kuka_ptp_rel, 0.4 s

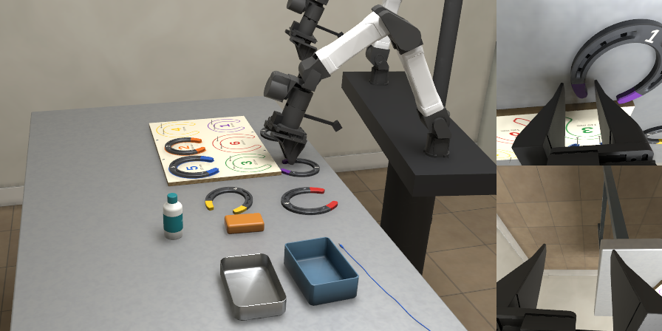R joints 1 -9 121 46 90 1, 340 -295 104, 38 0 -92, -1 100 0, 75. L joints 0 27 100 33 93 8, 473 305 13, 34 5 -94, -16 99 0, 35. Camera 748 1897 778, -9 -89 -44, -100 9 2

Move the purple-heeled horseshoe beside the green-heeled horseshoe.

L: PTP_REL {A1 0.07, A2 -0.01, A3 0.03, A4 -0.07, A5 0.21, A6 0.13}
L: GRIP(4.3)
